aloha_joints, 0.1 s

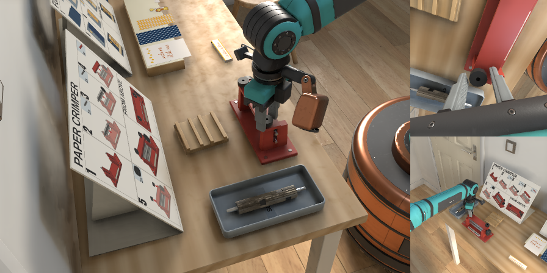R joints 0 5 100 0 74 -116, 704 -6 103, 1 0 -100, -90 -44 0, 37. Camera 1067 576 765, -24 -65 -72, -91 42 -7
[0.008, 0.089, 1.745, -0.003, 1.298, -2.032, 0.33]

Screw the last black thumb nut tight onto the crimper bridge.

[0.009, 0.091, 1.743, 0.001, 1.298, -2.610, 0.33]
